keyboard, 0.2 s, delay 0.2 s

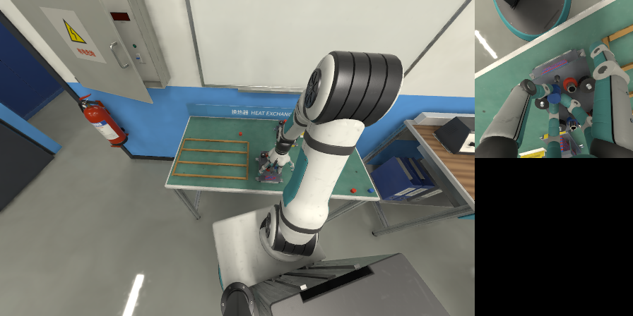R 204 725 451, 0 100 0, -11 0 99, 16, tips 0 -16 146, 90 -29 145, 10 13 145, -9 13 146, -89 -29 145. Base. Camera 829, 0 82 58, 100 0 0

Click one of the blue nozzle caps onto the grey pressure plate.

> f1 x15
